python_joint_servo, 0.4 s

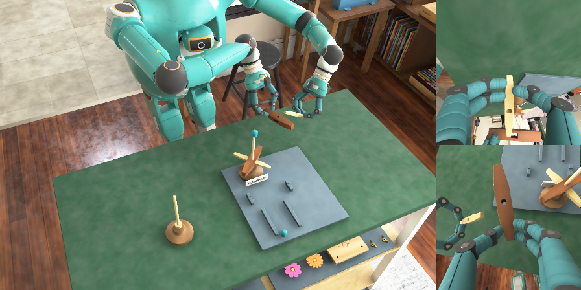R joints 97 28 -79 110 -124 88 20, 451 54 944, 51 6 -86, -8 -99 -11, 13, tips 0 -15 145, 12 16 147, -12 15 146. L joints 44 53 -26 97 -94 78 30, 494 190 873, 11 -55 -83, 99 -3 15, 8, tips 0 14 130, 12 -10 130, -12 -11 131. Torso joints 471. Base. Camera 1143 -679 1864, -54 40 -74, 60 80 0
right.servo_j([1.692, 0.494, -1.374, 1.924, -2.171, 1.542, 0.348])
right.gripper.move(0.013)
right.move_thumb(0.000, -0.015, 0.145)
right.move_index(0.012, 0.016, 0.147)
right.move_middle(-0.012, 0.015, 0.146)
left.servo_j([0.772, 0.923, -0.448, 1.686, -1.647, 1.354, 0.524])
left.gripper.move(0.008)
left.move_thumb(0.000, 0.014, 0.130)
left.move_index(0.012, -0.010, 0.130)
left.move_middle(-0.012, -0.011, 0.131)
torso.move(0.471)
base.move(0.000, 0.000, 0.000)

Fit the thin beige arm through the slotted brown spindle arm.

right.servo_j([1.793, 0.283, -1.412, 1.687, -2.022, 1.704, 0.264])
right.gripper.move(0.000)
right.move_thumb(0.000, 0.006, 0.135)
right.move_index(0.012, -0.003, 0.139)
right.move_middle(-0.012, -0.002, 0.140)
left.servo_j([0.745, 0.927, -0.430, 1.673, -1.615, 1.345, 0.497])
left.gripper.move(0.000)
left.move_thumb(0.000, 0.008, 0.126)
left.move_index(0.012, -0.006, 0.128)
left.move_middle(-0.012, -0.005, 0.129)
